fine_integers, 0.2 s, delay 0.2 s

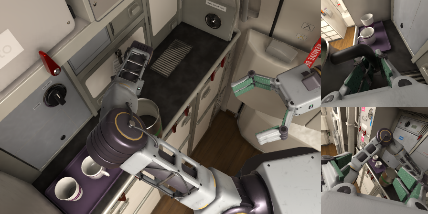R 189 225 426, -9 92 -37, 100 10 0, 112. L 419 544 118, -60 51 -62, 65 76 0, 17. Camera -32 418 906, 49 -3 -87, -16 -98 -6
18913,22486,42570,-14023,-15403,-9438,11190,41873,54422,11780,-7883,-21303,-3755,1740

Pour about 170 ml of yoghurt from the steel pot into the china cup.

18853,22406,42587,-14018,-15403,-9444,11194,43801,54092,14948,-10255,-20603,-4611,0
